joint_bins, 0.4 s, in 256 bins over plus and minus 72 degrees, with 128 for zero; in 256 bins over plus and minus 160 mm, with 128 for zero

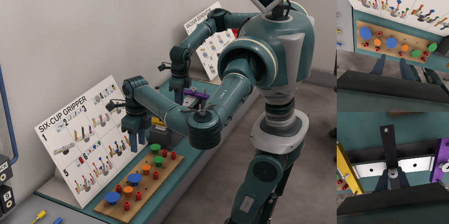R joints 80 15 -98 101 -102 82 -99, 384 0 104, 0 -1 -100, 11 -99 1, 25. L joints -28 81 26 121 -98 92 -152, 324 420 171, 0 0 -100, 2 -100 0, 40. Torso joints 492. Base. Camera -351 1486 1027, 40 -76 -50, -88 -47 0

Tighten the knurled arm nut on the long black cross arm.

123 129 134 129 123 133 214 0 128 128 128 128 128 128 128 92 128 128 128 128
